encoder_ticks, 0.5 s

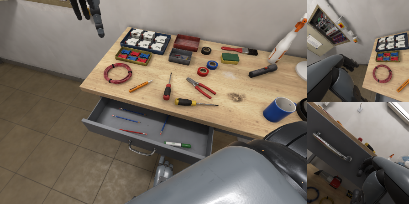R joints -26 17 -61 80 -80 -93 130, 243 -150 770, 40 -40 -83, 59 -58 56, 18, tips 18 22 107, 26 70 108, 6 44 74, -13 40 66. L joints 112 36 -80 74 -98 79 -117, 593 -84 1291, 0 0 -100, -100 0 0, 96, tips 17 13 122, 29 -106 123, 6 -107 125, -18 -107 121. Torso joints 773. Camera 115 -33 1518, 52 -26 -81, -45 -89 0
1757,2238,1352,2953,1138,989,3532,18,18,22,107,26,70,108,6,44,74,-13,40,66,3321,2460,1137,2889,935,2946,721,96,17,13,122,29,-106,123,6,-107,125,-18,-107,121,773

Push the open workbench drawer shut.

1774,2249,1368,2947,1139,995,3534,19,18,22,107,26,69,108,6,44,74,-13,40,67,3321,2460,1137,2889,935,2946,720,96,17,13,122,29,-106,123,6,-107,125,-18,-107,121,773
